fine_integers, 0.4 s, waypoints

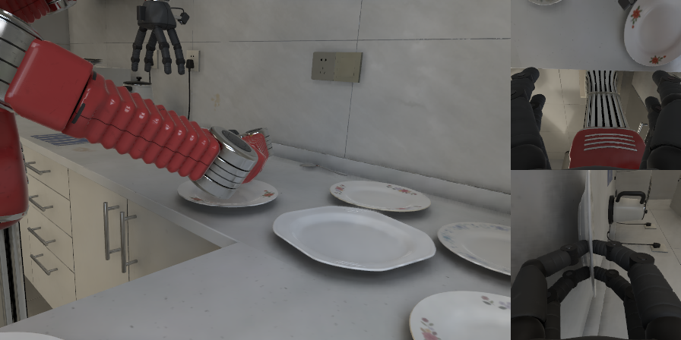R 680 108 883, 17 96 -22, 4 22 97, 0, tips 18 -13 144, 18 0 143, -18 0 143, -18 -13 144. L 467 67 1111, 0 0 -100, 0 -100 0, 126, tips 18 74 147, 18 -74 147, -18 -74 147, -18 74 147. Camera -78 -808 1120, 70 67 -24, 70 -71 5
67967,10816,88332,2073,23717,18871,0,1844,-1334,14369,1842,-20,14293,-1842,5,14302,-1842,-1308,14381,46734,6661,111097,31415,19,-32,12610,1842,7400,14657,1842,-7403,14656,-1842,-7404,14656,-1842,7408,14654

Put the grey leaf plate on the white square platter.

67951,7980,92332,2464,21868,20316,0,1844,1222,12903,1842,-3457,11345,-1842,-3526,11270,-1842,2471,11905,46701,6705,111076,31424,20,-18,12610,1842,7400,14657,1842,-7403,14656,-1842,-7404,14656,-1842,7408,14654
